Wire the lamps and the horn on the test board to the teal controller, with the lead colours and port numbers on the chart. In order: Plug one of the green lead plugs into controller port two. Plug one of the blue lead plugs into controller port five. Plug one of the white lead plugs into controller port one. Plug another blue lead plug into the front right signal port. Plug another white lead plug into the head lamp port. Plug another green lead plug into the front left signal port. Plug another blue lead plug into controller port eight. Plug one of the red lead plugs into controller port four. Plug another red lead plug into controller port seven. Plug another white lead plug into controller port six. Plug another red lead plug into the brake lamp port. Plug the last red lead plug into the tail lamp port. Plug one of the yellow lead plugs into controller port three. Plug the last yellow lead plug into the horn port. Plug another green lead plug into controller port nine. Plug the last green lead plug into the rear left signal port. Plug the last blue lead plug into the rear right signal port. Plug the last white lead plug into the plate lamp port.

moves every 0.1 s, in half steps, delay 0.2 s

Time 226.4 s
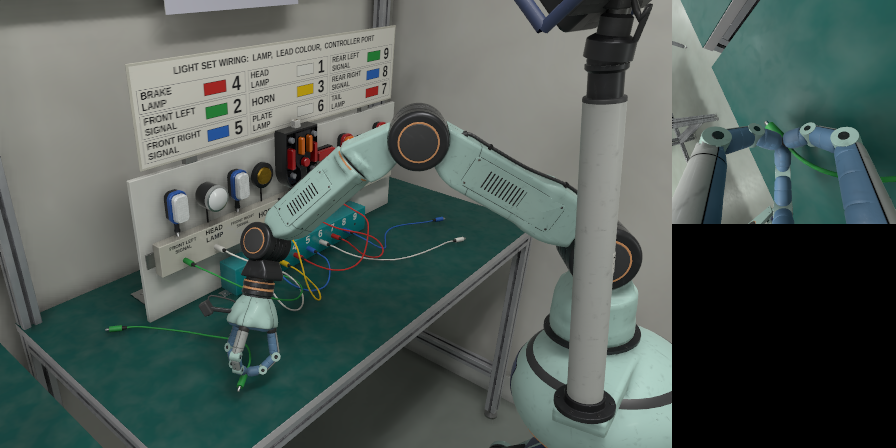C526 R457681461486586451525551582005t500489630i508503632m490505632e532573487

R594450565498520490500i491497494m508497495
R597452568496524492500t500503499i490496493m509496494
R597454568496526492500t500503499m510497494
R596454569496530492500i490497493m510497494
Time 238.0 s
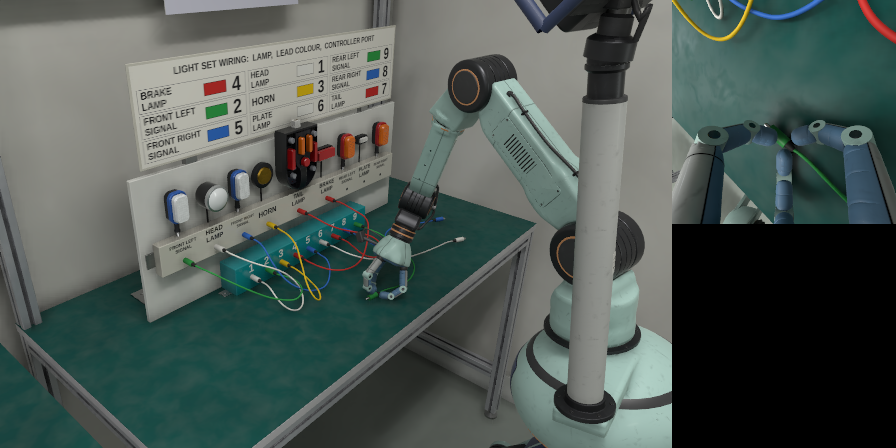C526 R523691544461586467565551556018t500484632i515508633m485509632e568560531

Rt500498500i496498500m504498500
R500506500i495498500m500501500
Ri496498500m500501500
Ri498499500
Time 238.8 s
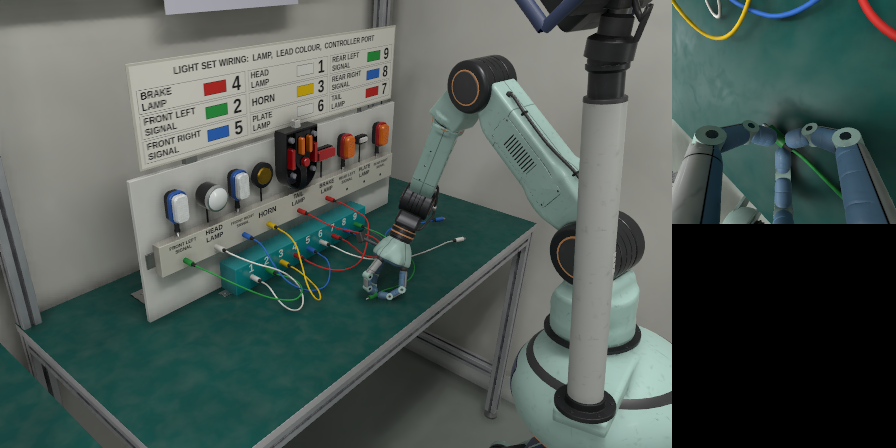C526 R523692544461586467565551556012t500483631i509505633m487506632e568560531

R498470499499500502500m504498498
R501454498t500501500i495498497m505498498
R502468501t500502499i495498496m505498497
R500488500
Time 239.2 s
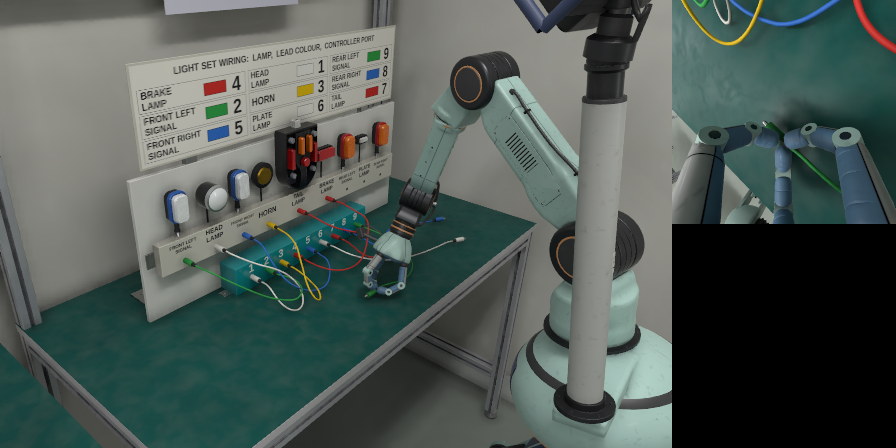C526 R523687544461586466565552556008t500485631i509504632m489505631e569558530

hold
Ri494498496
Rt500502500i493497496m506498496
hold
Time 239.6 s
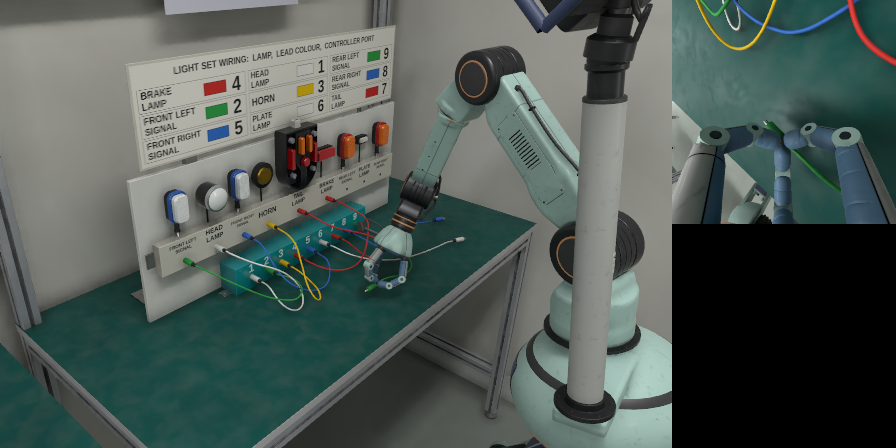C526 R523684544461586466565552556006t500487630i509504631m490504632e570555528

hold
Rm507498496
hold
hold
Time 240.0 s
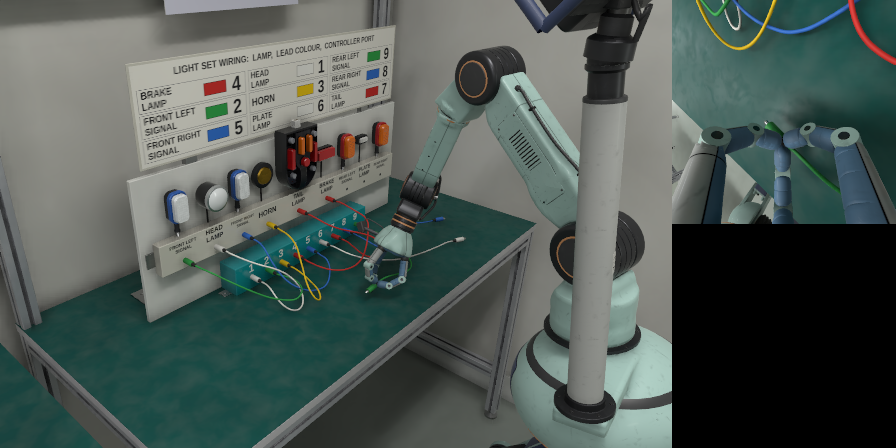C526 R523684544461586466565552556005t500488630i508503632m489504632e570555528

R503486505503502500500t500501500
R508472512504508501500
R517458527506520499500
R522448542505532497500
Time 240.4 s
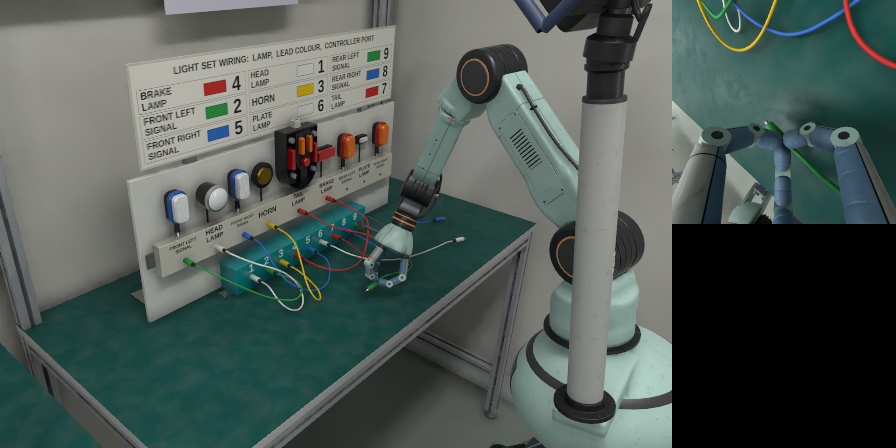C526 R524682545460586468566551556005t500488630i508503632m490504632e571554527

R525446557505546494500
R522452568504554493500t500502500i492497495m507497496
R517456577502558494500i491497494m508497495
R511460577503558497500t500503499i490496493m509496494
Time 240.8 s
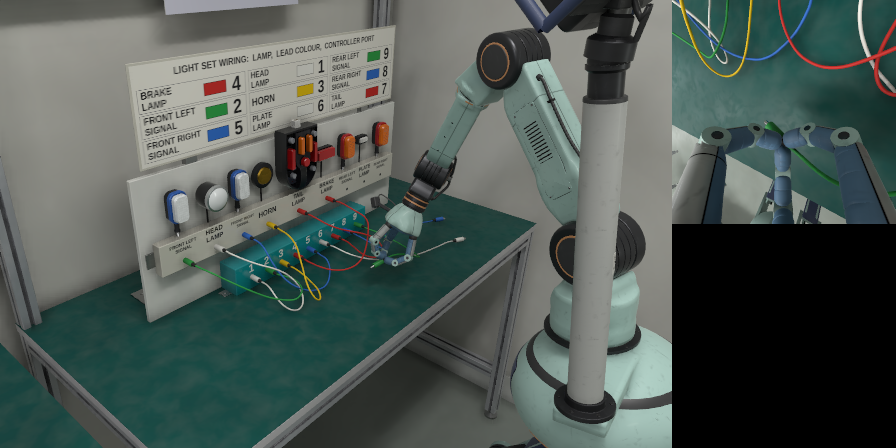C526 R529672555456588484580547536005t500488630i508503632m490504632e578546522

R505464585503560500500t500504499m510496494
R501468589503558503500
R496474596502558504500i489496493
R489478600501558508500i489496493m510496494
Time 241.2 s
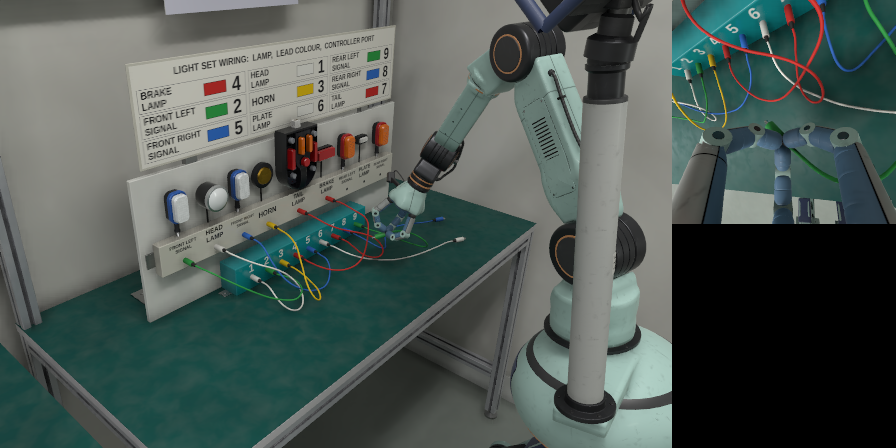C526 R531663574454589505589546498003t500490629i508502632m490503632e583542519

R481482604501554511500t500502499m511496493
R476486607503550513500
R469492609504544514500t500503499i488496492
R466498604506536515500
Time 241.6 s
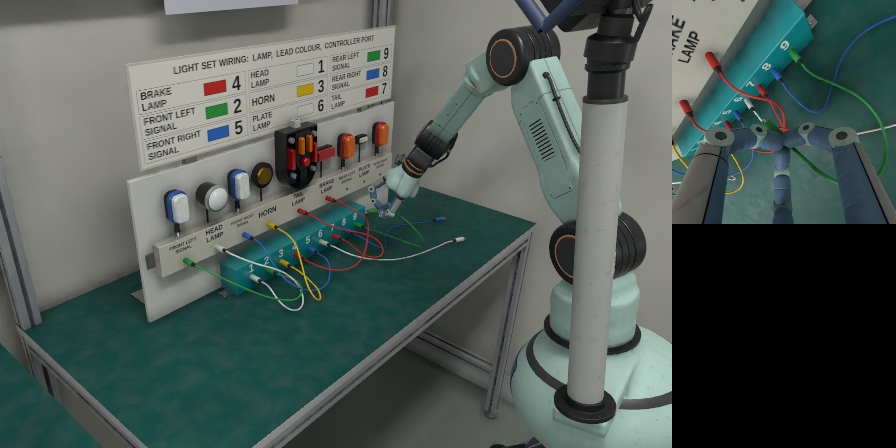C526 R528658597455586525577551463002t500491630i508502633m490503633e582545522

R463504589505526512500
R465508570506514508500
R470510548506504505500
R477510528505500504500
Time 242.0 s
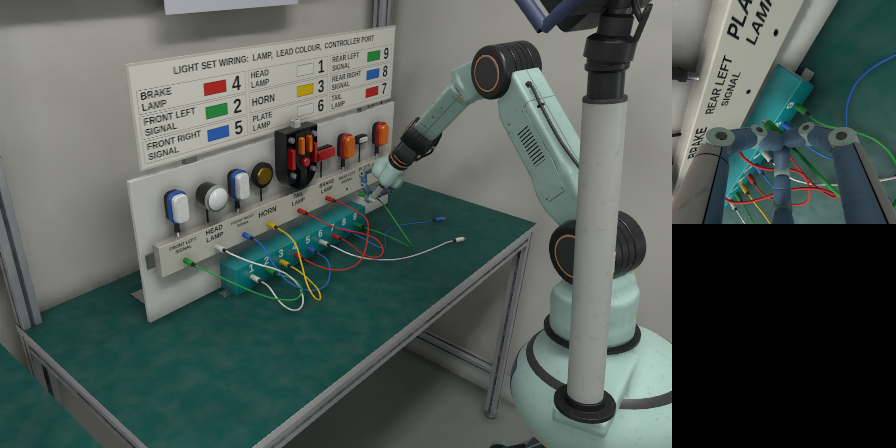C526 R521658619455581538561559447002t500491630i508502633m490503633e578553531

R487506513i489496493m510497494
Rt500501500i491497494m509498495
hold
Ri490497494
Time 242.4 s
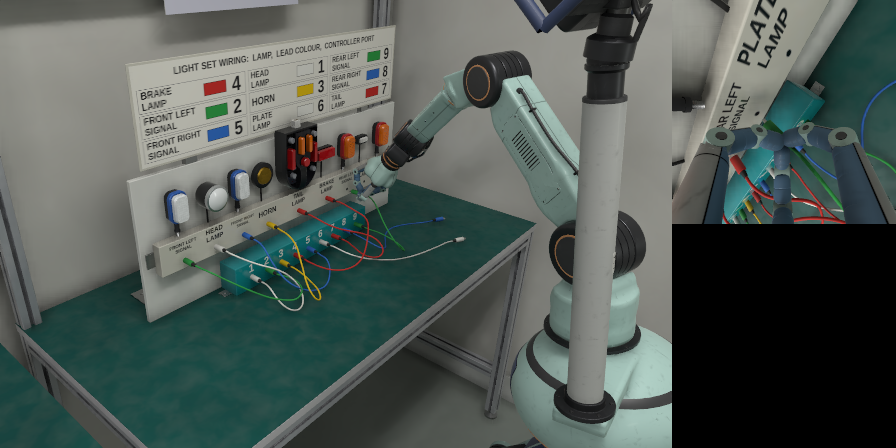C526 R517659624453579540559562448002t500491630i508502634m490503633e576559535

hold
Rm509497494
R499500502503500500500
R495500503506504499500
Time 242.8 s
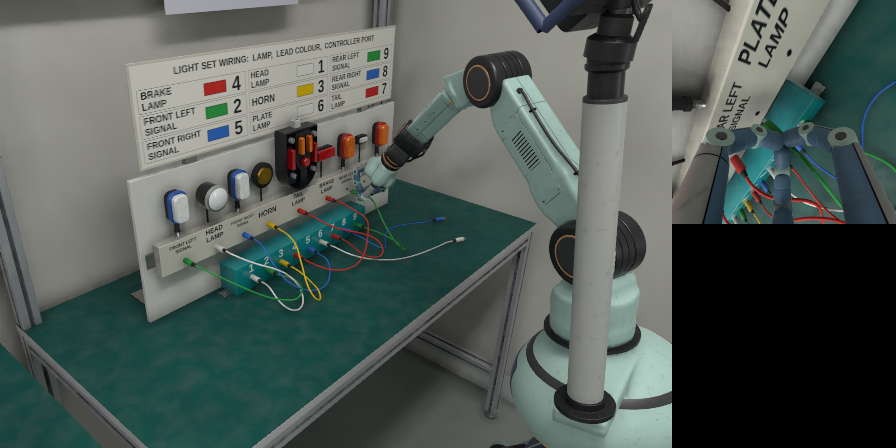C526 R517659624453579540559562449002t500491630i508502634m490503633e576559535

R493498505508506499500
R493498505507504498500
R494498508503502500500
R492500509
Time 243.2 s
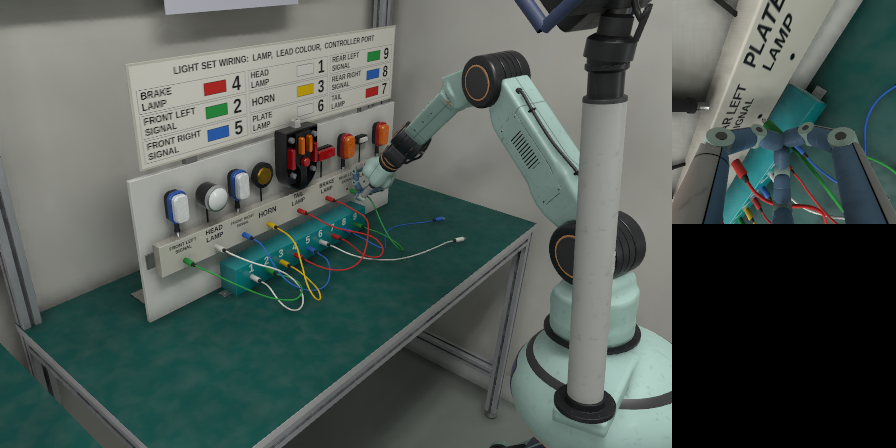C526 R516659625455577545558564450002t500491630i508502634m490503633e575558535

R491500508
R491500508t500502499
R491500508i490497493m510497494
R490500510t500503499i489496492m511496493
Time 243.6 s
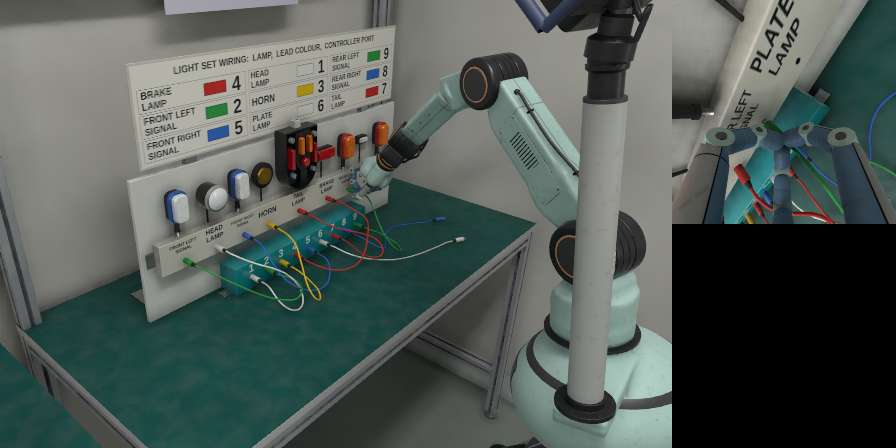C526 R514659627455577546558564450002t500491630i508502634m490503633e574559535

R488500511i488495491m512495492
R486500514i487494491
R483500514t500503499
R484502513t500503498
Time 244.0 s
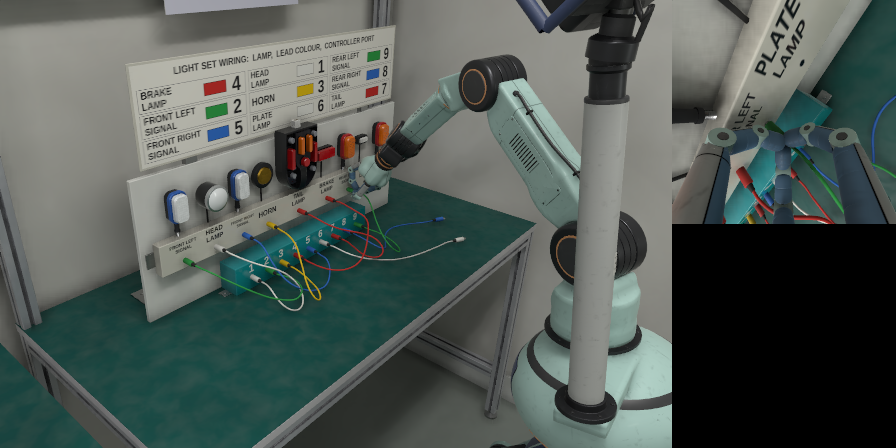C526 R513659628455577546558564450002t500492630i508503634m490504633e574561536

R484502516
R499502502
hold
Rm513493491
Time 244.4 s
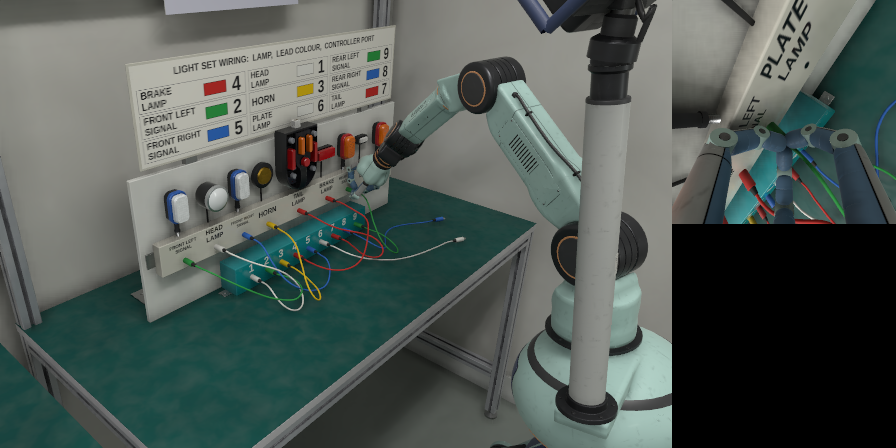C526 R512659628455577545558564450002t500494630i508505634m490506634e573562536

hold
hold
hold
R503500500
R507500498
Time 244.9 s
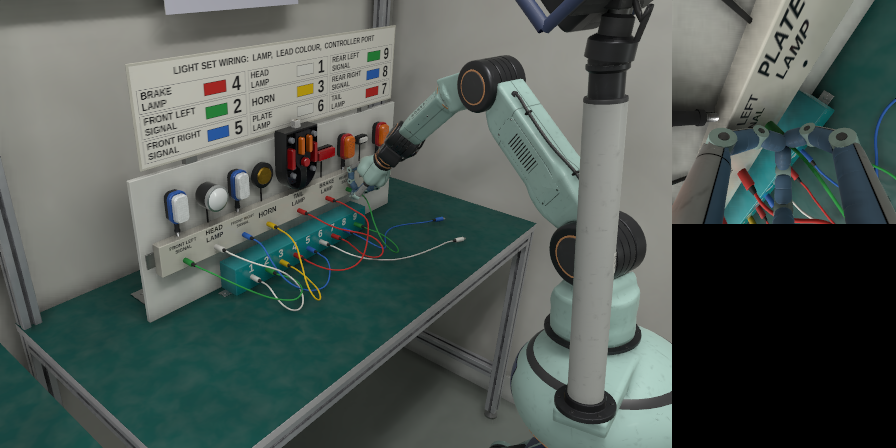C526 R513659628455577546558564450001t500493630i508504634m490505634e573561536

R505500497
hold
Ri487495490
hold
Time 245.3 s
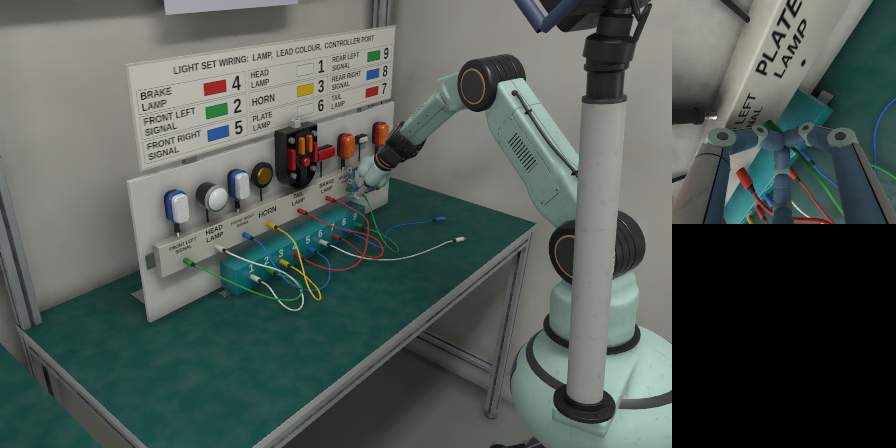C526 R513659628455577546558564450001t500492630i508502634m490503634e574560536

R504498498
R507498495t500500499i492498493m508498493
R508498494t500493501i502504497m499504497
R512498492t500489502i509508498m493508498
R513498490t500489503i511509499m491508500
R512496489t500494501
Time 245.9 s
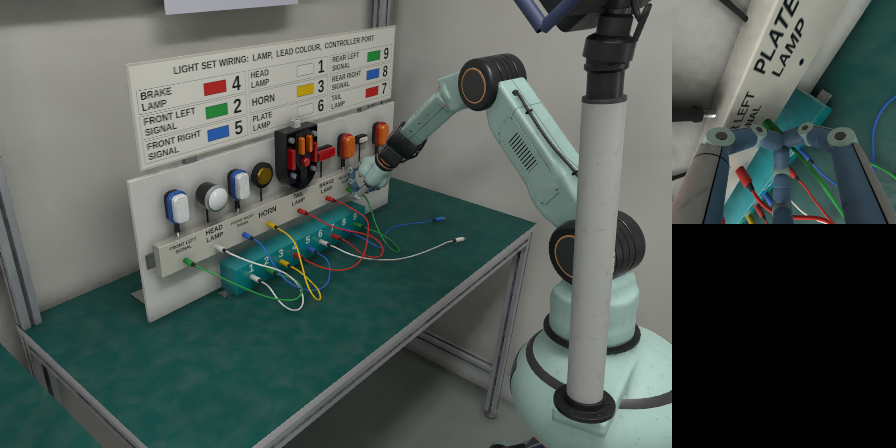C526 R514659627455577546558564450002t500490630i508502633m490503633e574560535

R513494487i505503501m496502501
R517482486t500499500
R524472481
R545466483497498497500
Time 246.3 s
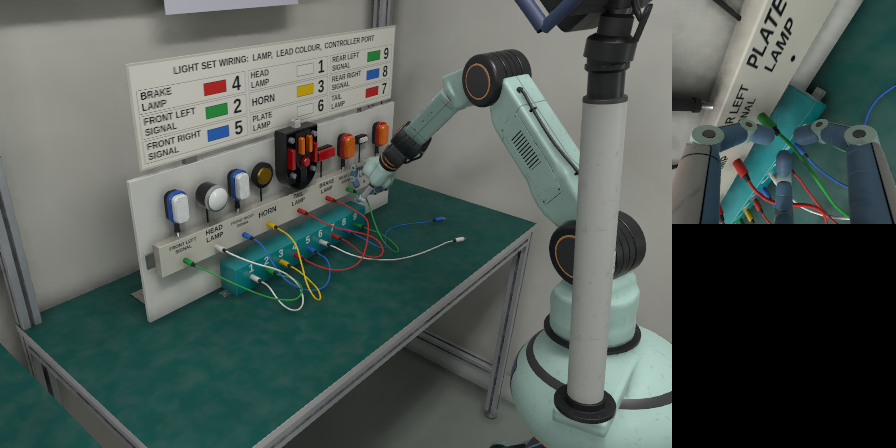C526 R516658625455577546558564450024t500480633i517510632m483510633e576557534

R567472491492498494500
R576494511484492484500
R576518527481488476500
R574534536478488467500
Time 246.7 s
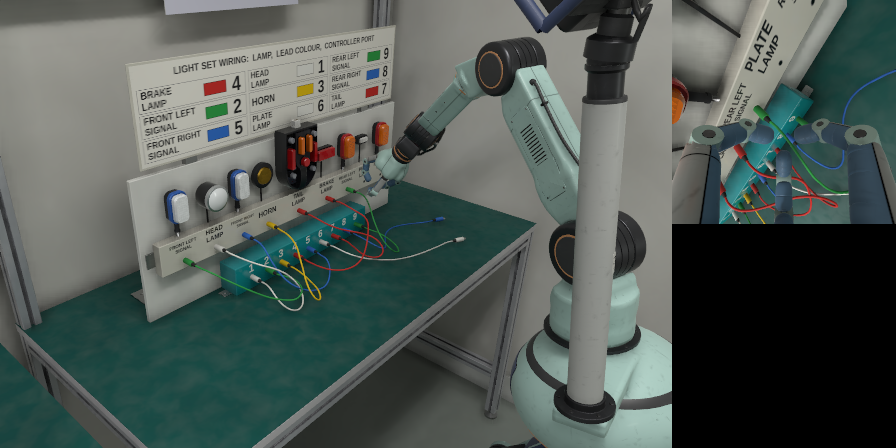C526 R524652621455578544559563449025t500479633i518510633m482510633e581550529

R570538537478488461500
R567540538481492453500
R566544539488498446500
R562546538493502442500
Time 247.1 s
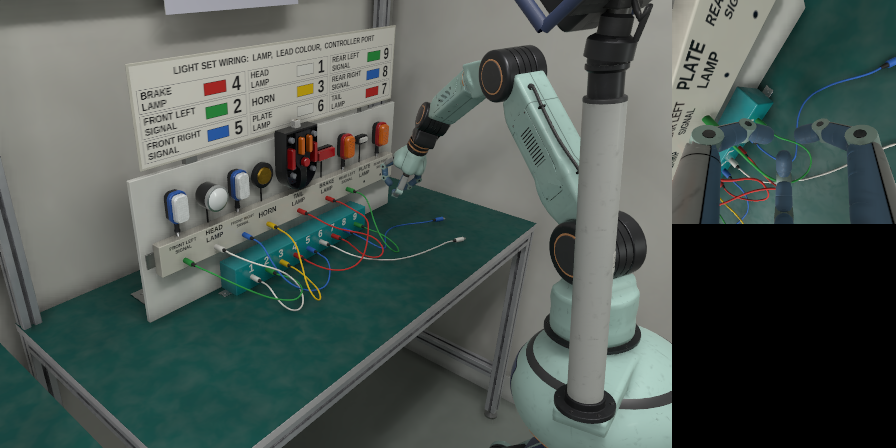C526 R543658628472592527576538447025t500479633i518510633m482510633e584558538

R557548537497504441500
R556552536502508442500
R553556533506510445500
R545558530509510455500
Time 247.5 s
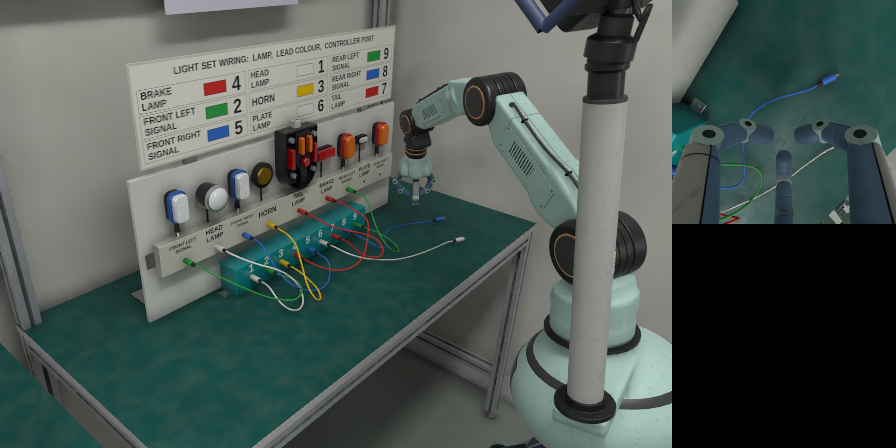C526 R559668636513597519583500445025t500479633i518510633m482510633e579574548

R536554522507508470500
R524546515503504484500
R514534509
R506518502501500498500
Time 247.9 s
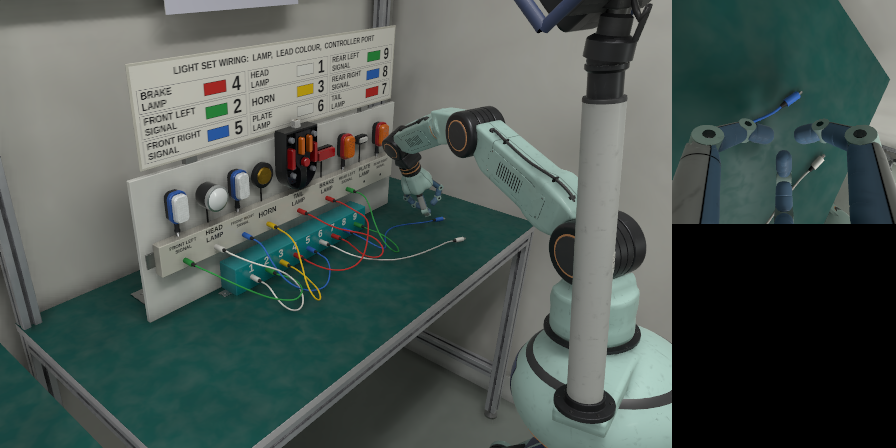C526 R571679642545587521575476438025t500479633i518510633m482510633e574593555

R500506500
hold
hold
R510504510
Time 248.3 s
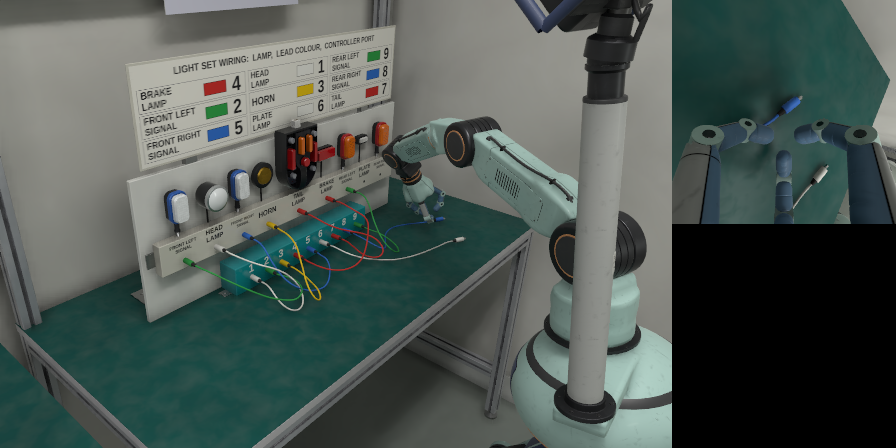C526 R573684643547586521573474437025t500479633i518510633m482510633e574598556

R521510522500502500500
R525518529
R524522528
R516526521499500502500
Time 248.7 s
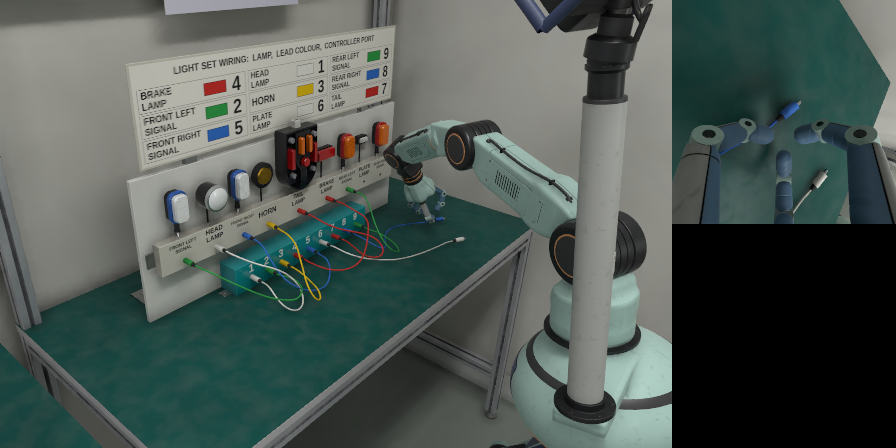C526 R575685646548586520573474437025t500479633i518510633m482510633e575601557

R510524513t500506500i495497500m505497500
R506518508
R503512503
R500508500t500504500i495497500m505497500
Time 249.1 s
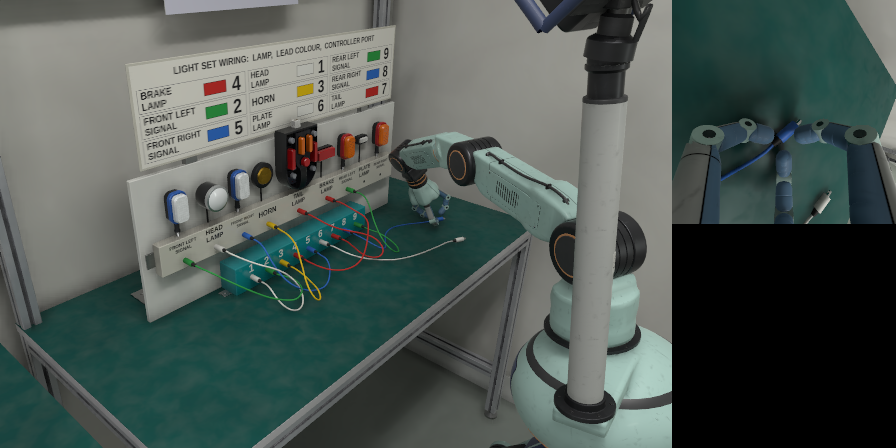C526 R578690650547586519573474437024t500480633i518510633m483510633e578611560

Rt500504500i499500500m505497500
Rt500504500m501500500
Rt500505500m500500499
Rt500501499i498499499m503498498
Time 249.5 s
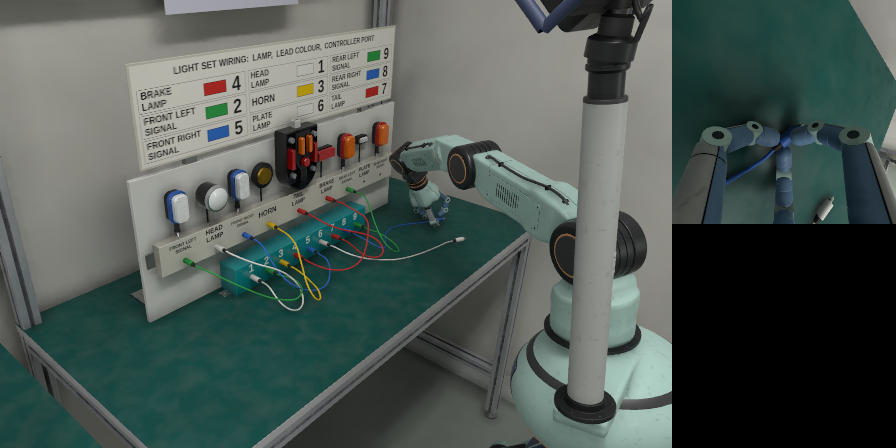C526 R579691651547586520573475436013t500487633i515508633m488507634e578613560

Rt500502497i495496497m507495496
hold
Ri496497499
R502500501t500503498i498499500m505497496
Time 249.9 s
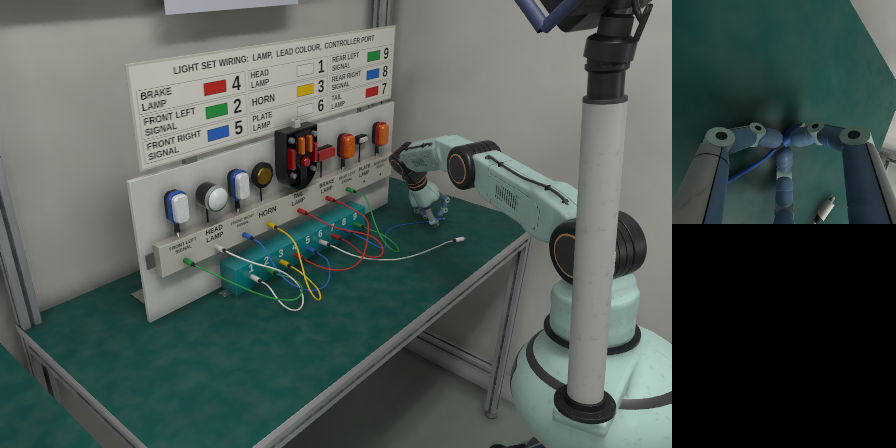C526 R579691651547586520573475437011t500489633i513508632m489507633e578613560

R502492501i499501501m505497496
R500470500
R500454500t500504498i499500501m504496497
R500466500i498498500m505495497
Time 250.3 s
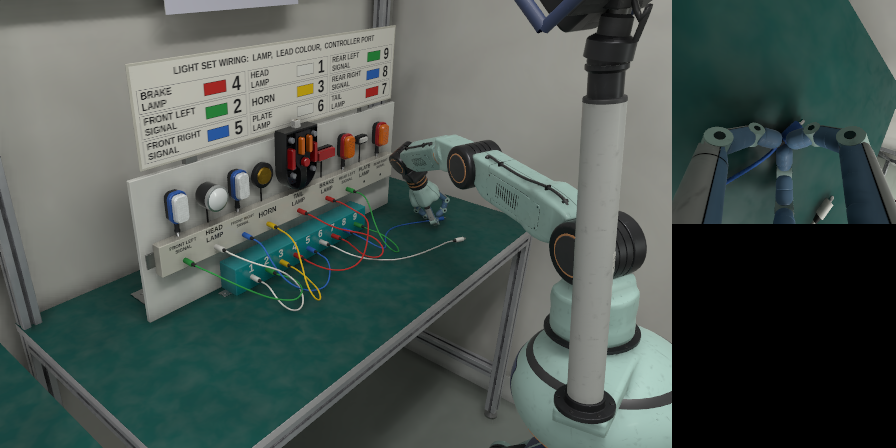C526 R579691651547586520573474437007t500489632i511506630m491506632e578612560

R501490498498502499500t500504497m505495496
hold
Rt500505497i496498497m506496495
hold
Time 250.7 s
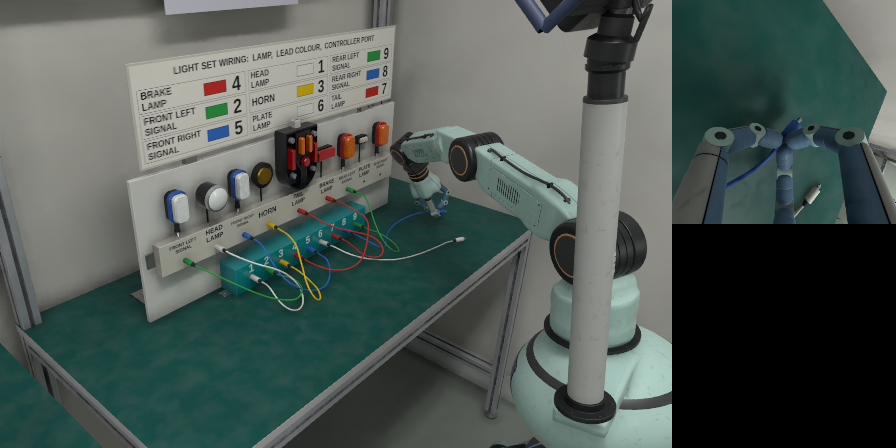C526 R579684651548586519572474436006t500489632i510506631m491506633e578608560

hold
hold
R500486497500498500500
R501472493496496502500
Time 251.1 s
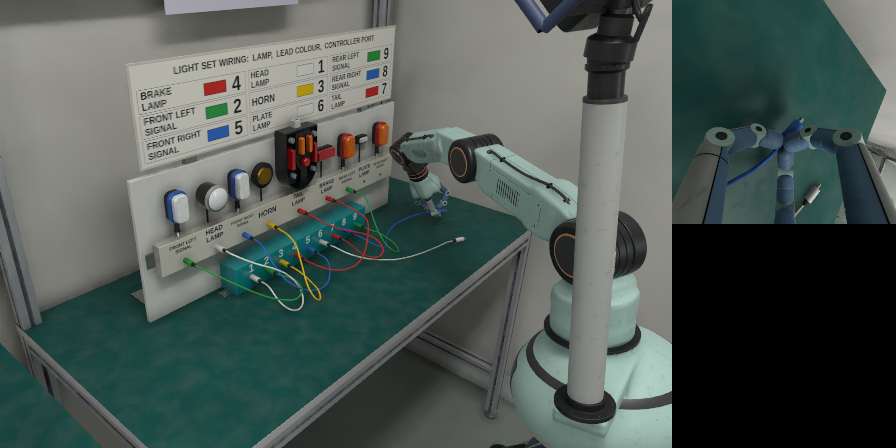C526 R579684651548586519572474436003t500490632i507504628m492507632e578608560

R502462488489486507500
R501462486483474514500
R501462483479464519500i499499500m506494495
R498462483478456523500t500505497i498499499m507494494
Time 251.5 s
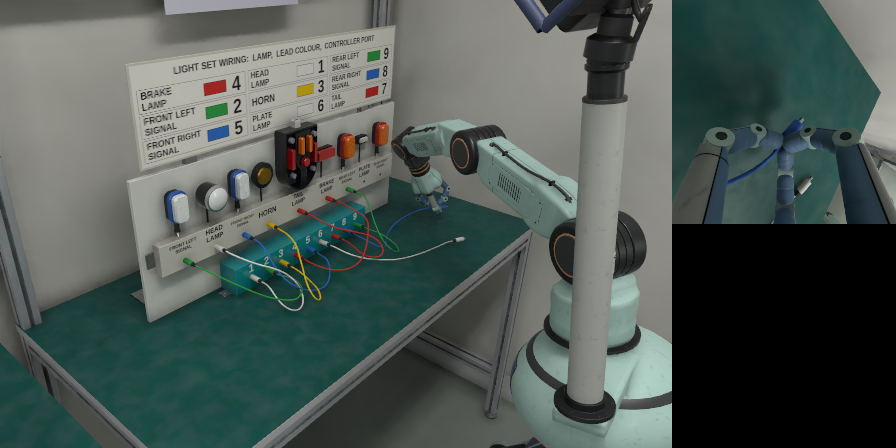C526 R579679649545588518576473441003t500490632i507504628m492507632e579601559

R496466486481450526500t500506497i497498499m508493494
R495468488485450527500t500506496m509493493
R492472488491450526500
R489474491497448526500t500507496i496498498
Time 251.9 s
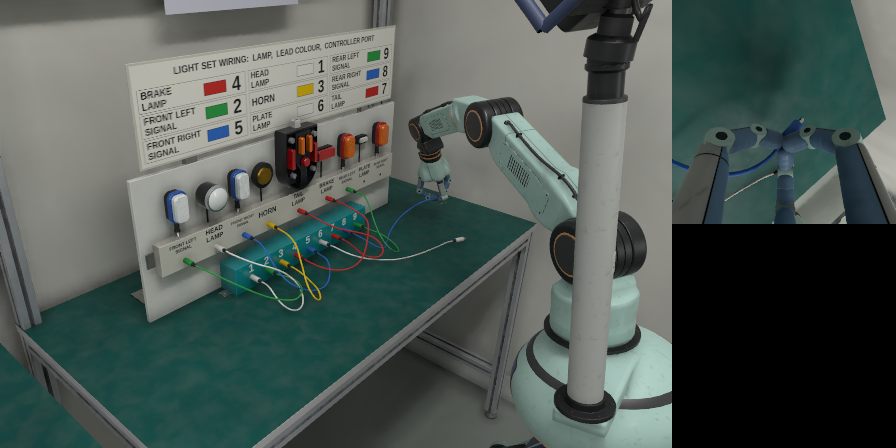C526 R578672646524596516594481473002t500490632i506504628m492507632e584585556

R488478493502450523500
R487478494506450521500
R485480496509452520500
R484482497513452519500
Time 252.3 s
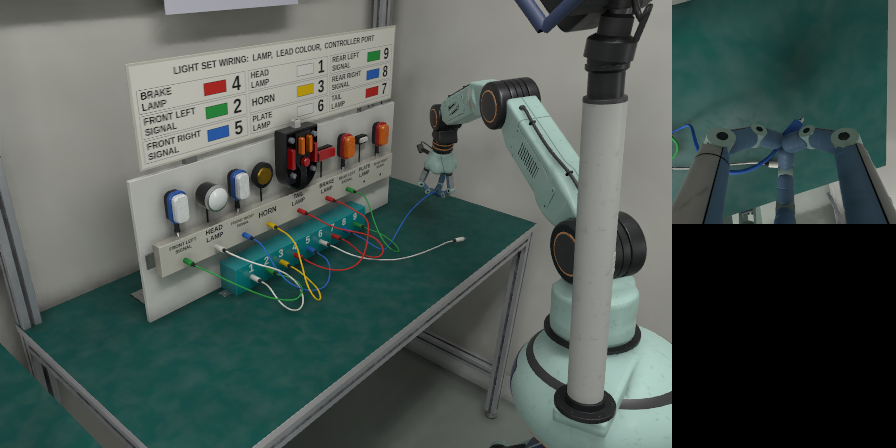C526 R575666644500598518599498511002t500491632i506503629m492507633e590574553

R481484497518454515500
R478484498521456512500
R476486501524458509500
R473488504528458507500
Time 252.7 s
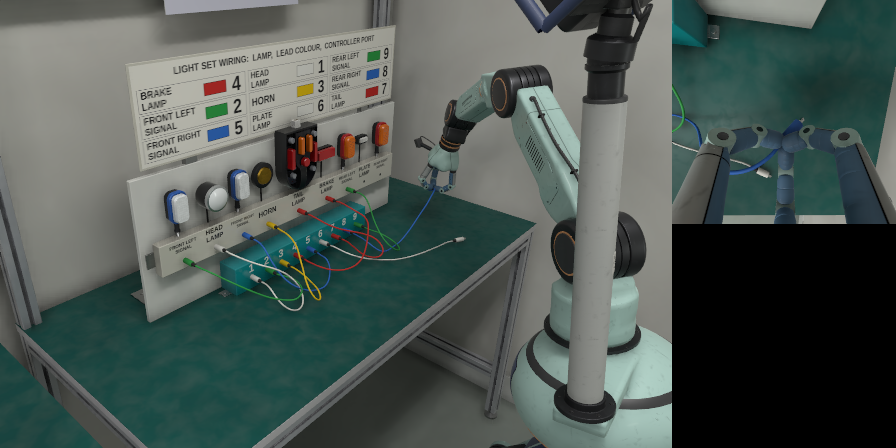C526 R571662643479595524588508546001t500491632i506503629m492507633e594567549

R471490504530460504500
R469490506531462500500
R464492509533462498500t500506496i497498499m508493493
R459494512535464495500t500505497i499499500m507493495
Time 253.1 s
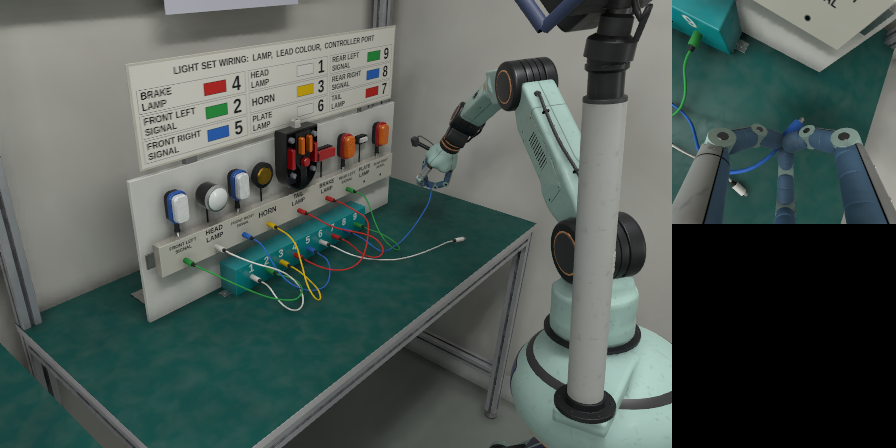C526 R565659644467589532572502569001t500491632i506503629m492507633e594563547

R455496517535466492500t500506496i498499499m508493494
R449498520533468491500t500505497
R448504525528474492500i498499499m507493494
R450508529522482495500
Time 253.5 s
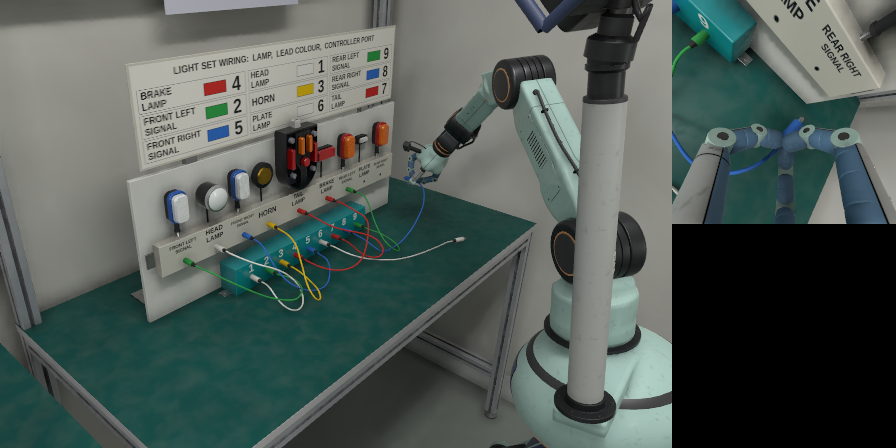C526 R555657647458579545547477585001t500491633i506503629m492507633e592562546

R458510525514488499500
R472510518506494499500t500506496i497499498m508493493
R487504510503498500500i498499499m507493494
hold
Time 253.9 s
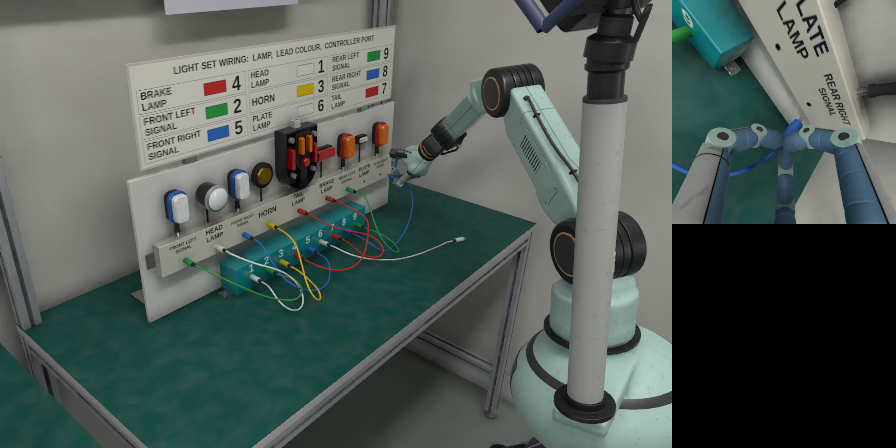C526 R544658653454573551533461586001t500491633i506503629m492507634e588567548

hold
R500500500
hold
R495500503495500496500
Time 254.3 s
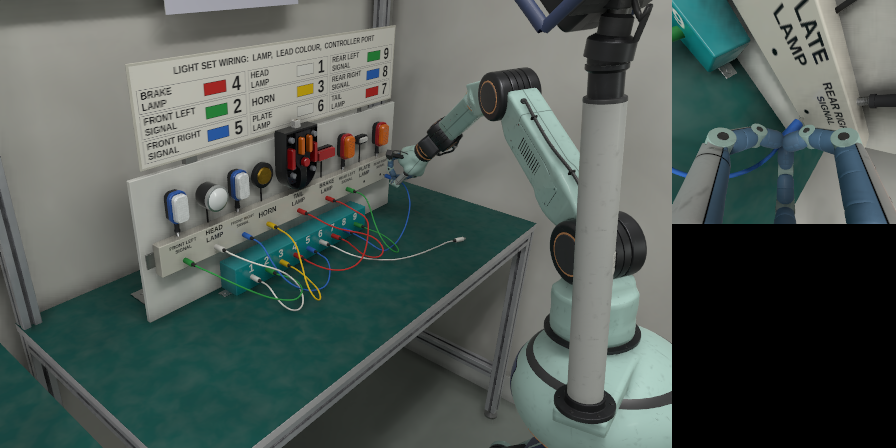C526 R543659654454573551532460586001t500491633i506503629m492507634e587569549

R492498506492500491500
R491498508492502491500
R492500509495502493500
R492500506
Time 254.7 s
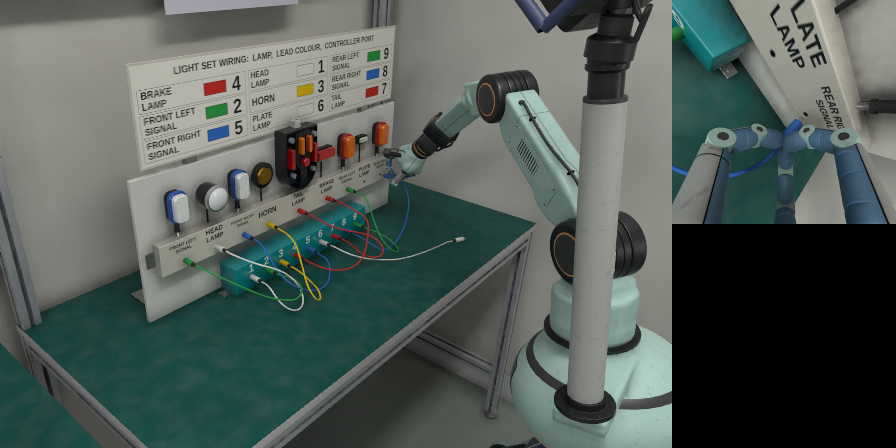C526 R542659655457576548531462587001t500491633i506503629m492507634e587570549

R492498506
R492498506
R491500508
R490502510t500507496i497498498m509493493
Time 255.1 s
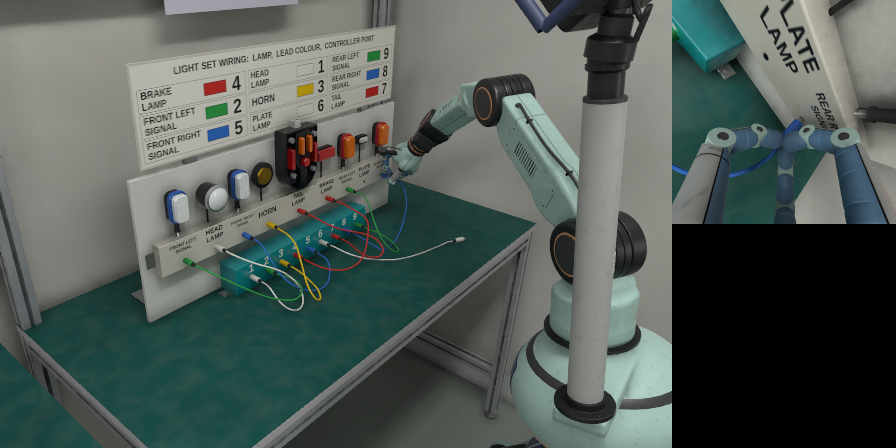C526 R540659656459578547530463588001t500491633i506503629m492507634e585573550

R488502511t500507495i496498497m510492492
R485500511t500508495
R484500513
R483502514
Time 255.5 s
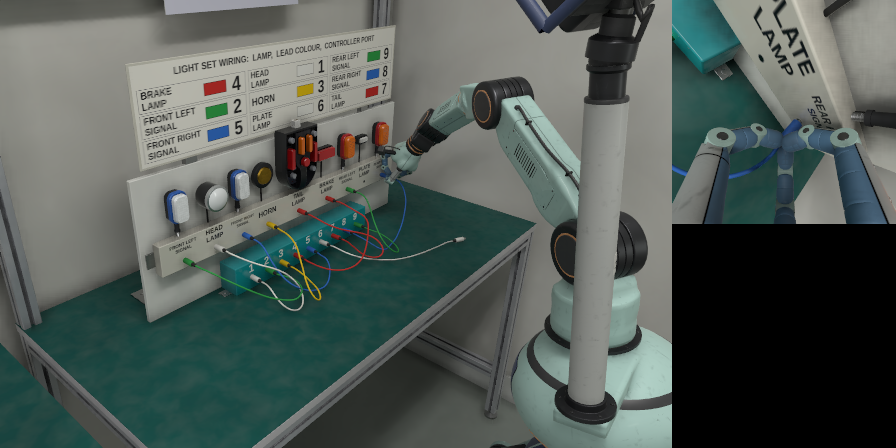C526 R539659657459578547530463588002t500490633i506503629m492506634e585574551

R483500514
R499502502500500500500
hold
R497502500
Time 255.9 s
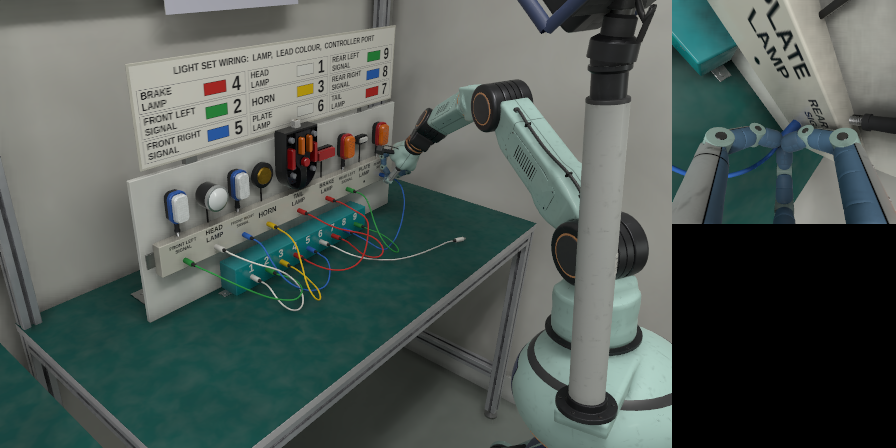C526 R538659658459578547530463588002t500489633i505502629m491506634e584576552

hold
hold
hold
R501500498502500501500
R505500494
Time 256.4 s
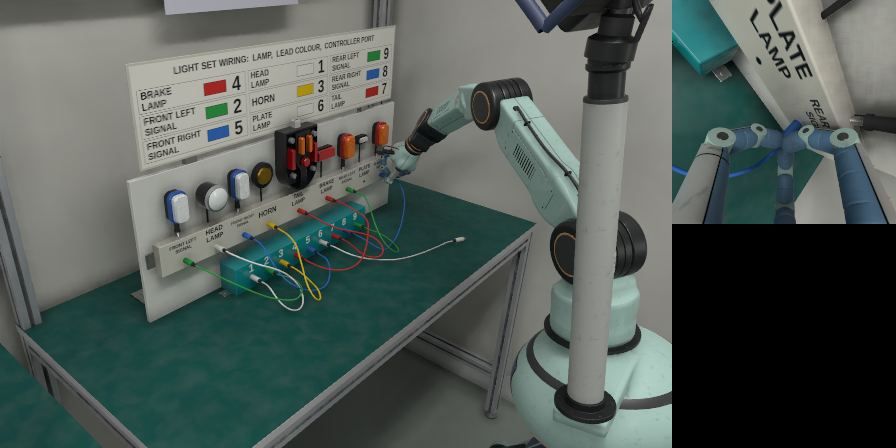C526 R539659658459578547530463588001t500490633i505503629m492507634e585575552

R505498494t500507495i497498498m509492492
Rt500507495i496498497m510491491
Rt500508495i495497497
hold
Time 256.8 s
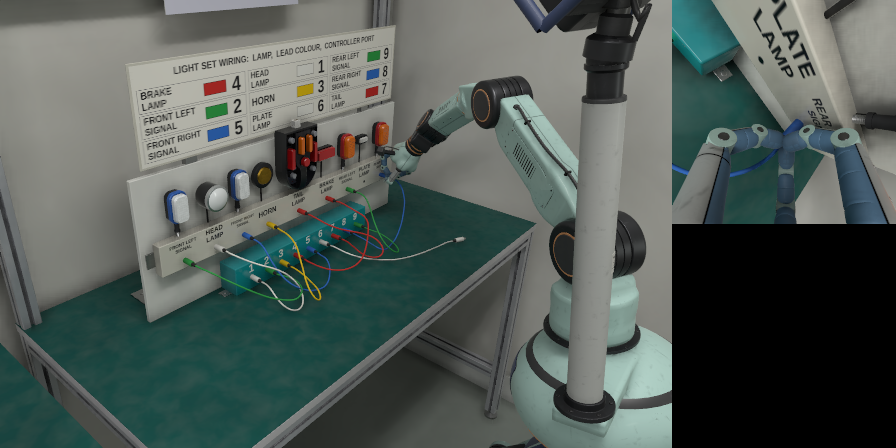C526 R539659657459578548531463588001t500491633i506503629m493507634e585574551

Rt500507495
R507500495t500503496i499499498m505494493
R509500492t500494498i506503501m496499497
R510498490t500489500i511506503m490503499
R510496490t500488501i511507503m488504500
R513496490
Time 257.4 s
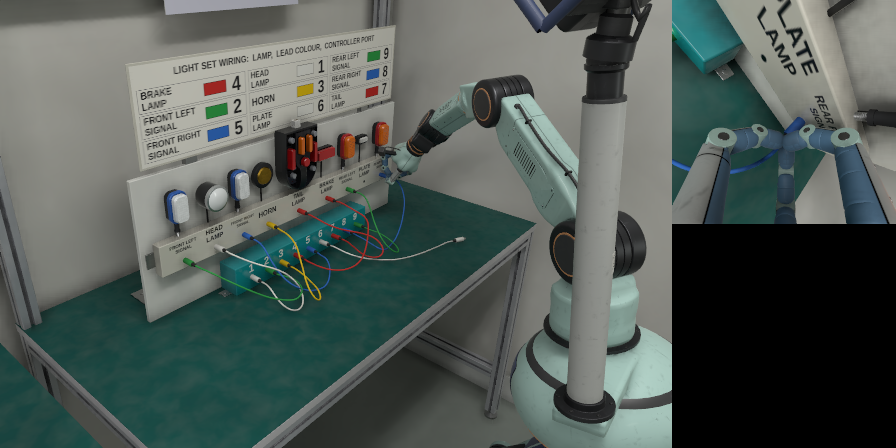C526 R540659657459578548531463588001t500491632i507503629m493506632e585573551

R515494489t500497500m496502501
R516482484
R519470477
R531464463497508503500
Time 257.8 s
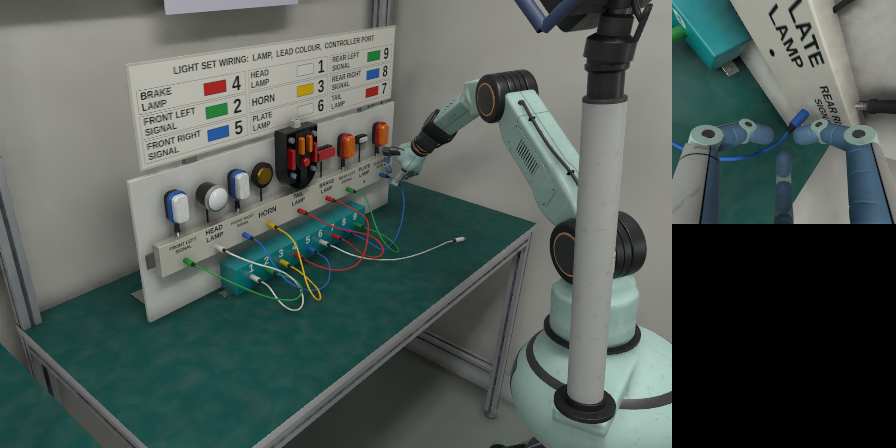C526 R543658654459578548531463587025t500479633i517510632m482510632e586570549

R539468449495520509500
R541486448493536515500
R539506449493548518500
R535518454493556515500
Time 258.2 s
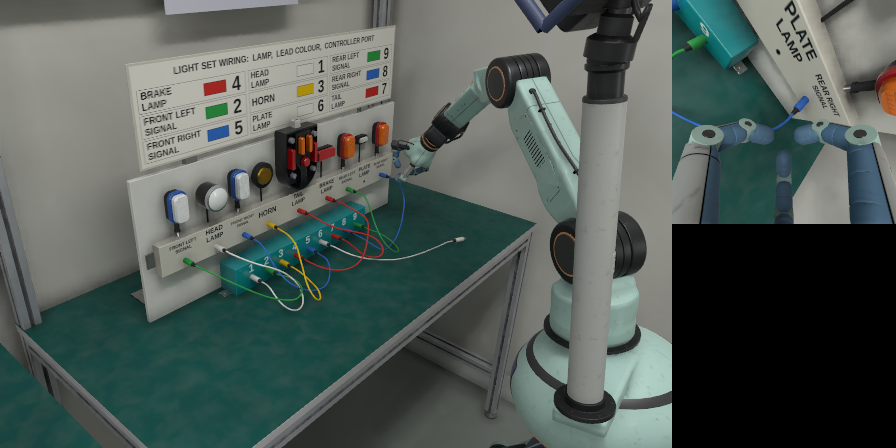C526 R549651647460577550538465586025t500479633i518510632m482510633e589559542

R531522456493558512500
R527524458495558509500
R529526459495558506500
R529530459496558507500
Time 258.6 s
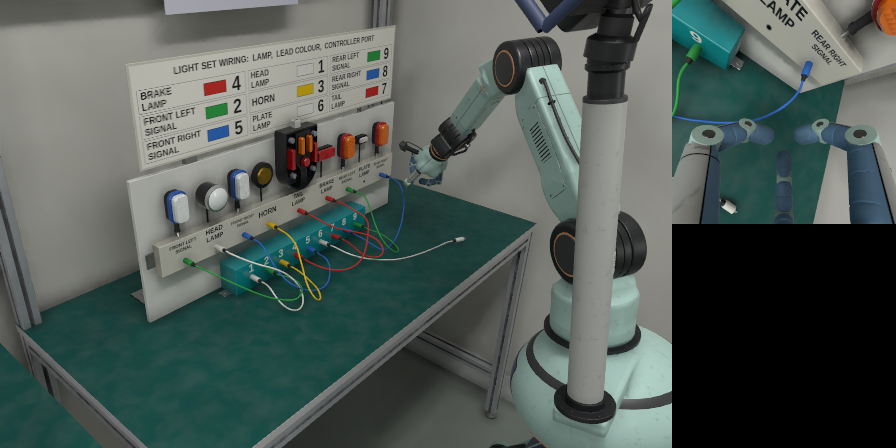C526 R557653637472575560573476564025t500479633i518510632m482510633e589551534

R529530459499558507500
R529530462502558504500
R528532463499560502500
R527534465496560499500
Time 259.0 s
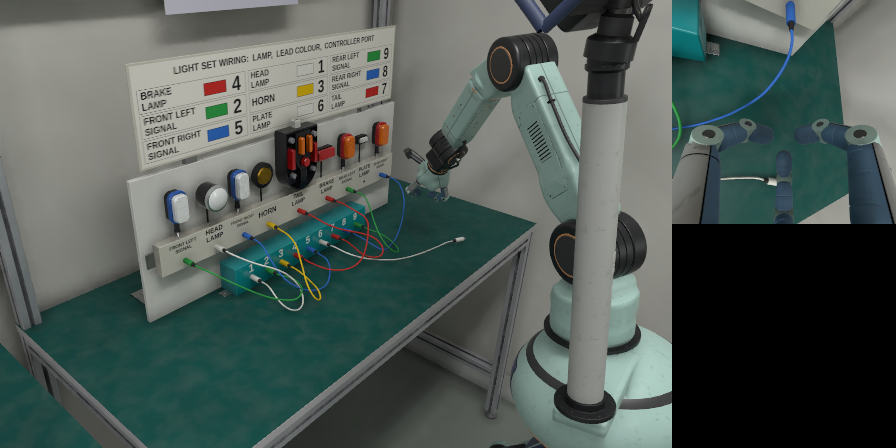C526 R564659628496576565595482527025t500479633i518510632m482510633e585549530

R525534466491558498500
R526534469488558498500
R526534469484556500500
R524538471483556502500
